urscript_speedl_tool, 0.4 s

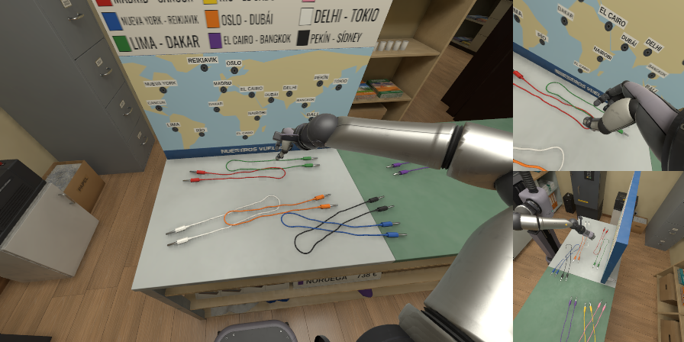R 64 417 440, -38 93 2, 0 -2 100, 15, tips 12 20 104, 13 59 105, 5 36 62, -8 34 56. Base. Head -6 49. Camera 590, 0 75 66, 100 0 0

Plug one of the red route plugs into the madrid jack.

speedl(in_tool([0.001, 0.000, 0.001, 0.00, 0.00, 0.00]), a=5)
rq_move(209)
set_thumb([0.000, 0.000, 0.000])
set_index([0.000, 0.000, 0.000])
set_middle([0.000, 0.000, 0.000])
set_ring([0.000, 0.000, 0.000])
set_base([0.037, 0.220, 0.000])
set_head([0.00, 0.00])
